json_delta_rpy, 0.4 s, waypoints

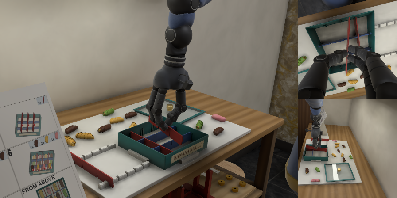R 614 -64 95, 3 8 -100, 29 95 8, 0, tips 0 -10 176, 15 9 178, -15 10 178. Base. Camera -30 718 533, 63 -69 -34, -72 -69 5

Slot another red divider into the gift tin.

{"arm": {"position": {"x": 0.0, "y": 0.8, "z": -7.3}, "rotation": {"roll": 0.2, "pitch": -0.1, "yaw": 10.0}, "thumb": {"thumb_x": 0.0, "thumb_y": 19.7, "thumb_z": -10.2}, "index": {"index_x": 0.0, "index_y": -16.5, "index_z": -7.3}, "middle": {"middle_x": 0.0, "middle_y": -15.5, "middle_z": -7.5}}}
